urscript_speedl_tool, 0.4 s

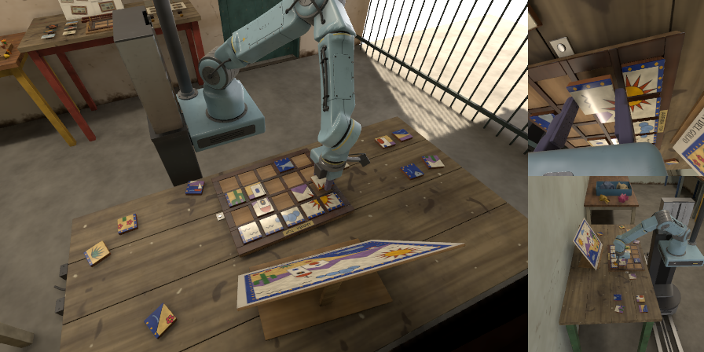R 158 601 492, -1 100 -1, 38 0 -92, 51. Base. Camera 656, -3 75 66, 100 4 0

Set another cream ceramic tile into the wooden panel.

speedl(in_tool([-0.003, -0.001, 0.035, -0.18, -0.13, 0.01]), a=5)
rq_move(90)
set_base([0.000, 0.000, 0.000])
